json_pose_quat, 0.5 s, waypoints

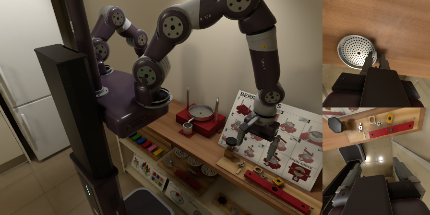R 239 -500 1037, 0 0 -100, 0 -100 0, 94. L 331 174 818, 1 0 -100, 1 -100 0, 23. Base. Camera -337 -653 1539, 58 62 -53, 71 -70 -4
{"right": {"position": [0.239, -0.500, 1.037], "rotation": [0.001, -1.000, 0.000, 0.001], "gripper": 0.094}, "left": {"position": [0.331, 0.174, 0.818], "rotation": [0.002, -1.000, -0.005, -0.005], "gripper": 0.023}, "base": [0.000, 0.000, 0.000]}

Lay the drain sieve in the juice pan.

{"right": {"position": [0.239, -0.500, 1.036]}, "left": {"gripper": 0.000}}
